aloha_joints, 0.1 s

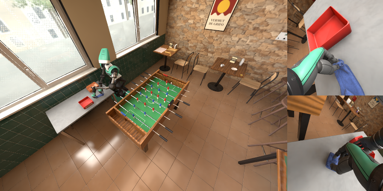R joints 35 -1 -59 94 10 -73 22, 417 179 41, 3 2 -100, 74 67 3, 10, tips 14 29 124, 15 64 126, 6 44 74, -10 40 66, -21 39 59. L joints 53 34 -54 87 37 -78 49, 566 168 32, -22 -3 -98, -97 -14 22, 0, tips 16 -40 125, 22 -55 127, 3 -49 126, -13 -47 122, -27 -49 110. Torso joints 259. Base. Camera 635 1816 1436, -41 -53 -74, -74 67 -6
[0.916, 0.598, -0.939, 1.519, 0.639, -1.368, 0.857, 0.00, 0.016, -0.040, 0.125, 0.022, -0.055, 0.127, 0.003, -0.049, 0.126, -0.013, -0.047, 0.122, -0.027, -0.049, 0.110, 0.612, -0.025, -1.028, 1.639, 0.183, -1.272, 0.382, 0.10, 0.014, 0.029, 0.124, 0.015, 0.064, 0.126, 0.006, 0.044, 0.074, -0.010, 0.040, 0.066, -0.021, 0.039, 0.059, 0.259, 0.000, 0.000, 0.000]

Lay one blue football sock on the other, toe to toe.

[0.917, 0.598, -0.939, 1.518, 0.640, -1.370, 0.856, 0.00, 0.021, -0.081, 0.099, 0.018, -0.026, 0.113, 0.006, -0.036, 0.118, -0.013, -0.048, 0.122, -0.028, -0.050, 0.109, 0.641, -0.015, -1.057, 1.621, 0.202, -1.268, 0.415, 0.10, 0.015, 0.029, 0.124, 0.016, 0.064, 0.126, 0.006, 0.044, 0.074, -0.010, 0.040, 0.066, -0.022, 0.039, 0.059, 0.259, 0.000, 0.000, 0.000]
